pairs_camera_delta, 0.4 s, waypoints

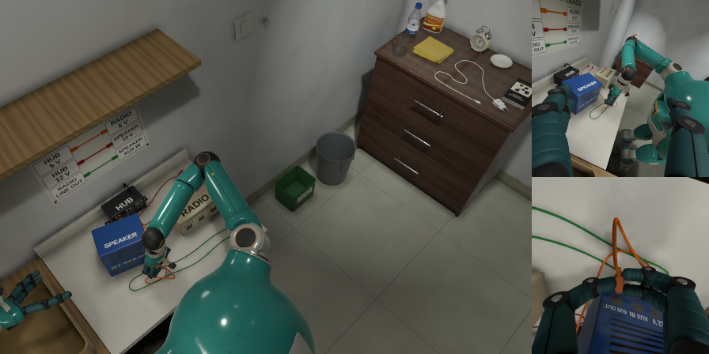R -386 321 1623, -13 54 83, -51 68 -52, 7, tips 0 -13 129, 12 10 131, -12 10 131. L -578 294 1213, 58 -42 70, 81 18 -56, 126, tips 0 75 145, 12 -74 147, -12 -74 147. Base. Camera 1553, 0 -61 -80

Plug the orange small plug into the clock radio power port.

R: position x=+0 y=+1 z=+0 rotation rx=+0.0 ry=+0.0 rz=+0.0 grip=-7 thumb thumb_x=+0 thumb_y=+14 thumb_z=-9 index index_x=+0 index_y=-11 index_z=-7 middle middle_x=+0 middle_y=-13 middle_z=-7 | L: position x=-1 y=+1 z=+0 rotation rx=-0.1 ry=+0.0 rz=-0.2 | base forward=-18 left=-10 turn_left=-13.0
